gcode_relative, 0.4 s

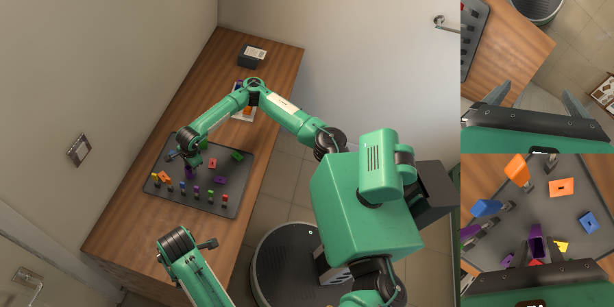R 586 -335 896, 0 1 -100, 60 -80 0, 40. L 618 117 1092, 0 0 -100, 0 100 0, 110. Base. Camera 558 349 2052, -11 -54 -84, -99 11 6

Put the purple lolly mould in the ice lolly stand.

T1 G91 G1 X0.2 Y0.2 Z-2.3 A0.0 B0.0 C0.0 S0.1
